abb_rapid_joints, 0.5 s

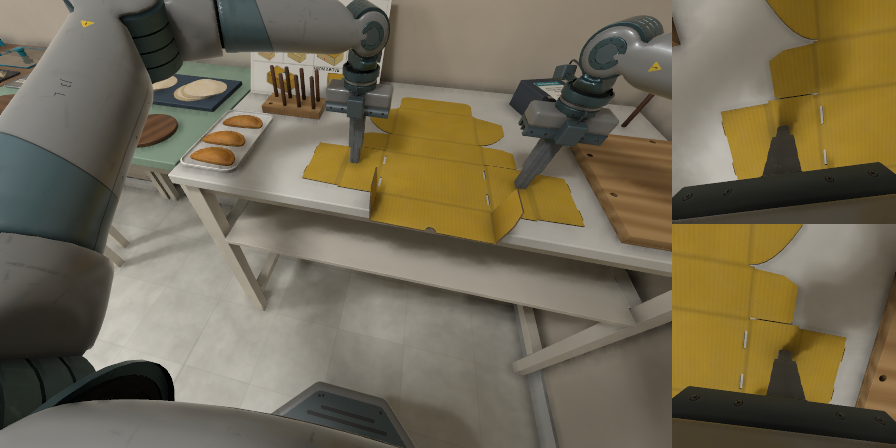R joints 102 43 -98 90 -82 90 -132, 659 -283 15, 1 1 -100, -2 -100 -1, 0. L joints 106 22 -105 85 105 -83 59, 666 95 15, 1 0 -100, -2 -100 0, 0. Torso joints 549. Base. Camera 129 18 409, 62 14 -77, 23 -97 0
T_ROB_R: MoveAbsJ [101.9,43.0,-97.8,90.3,-81.6,89.6,-132.4], vmax, fine, tool0;
T_ROB_R: g_MoveTo 0.0;
T_ROB_L: MoveAbsJ [105.8,21.7,-104.6,84.6,104.9,-82.9,59.0], vmax, fine, tool0;
T_ROB_L: g_MoveTo 0.0;
Set_torso [548.6];
Set_base [0.0,0.0,0.0];

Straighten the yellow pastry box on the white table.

T_ROB_R: MoveAbsJ [101.9,43.4,-97.8,90.5,-81.3,90.1,-132.4], vmax, fine, tool0;
T_ROB_L: MoveAbsJ [105.7,21.6,-104.5,85.1,105.2,-82.9,59.5], vmax, fine, tool0;
Set_torso [547.6];
Set_base [-0.2,-0.2,0.0];
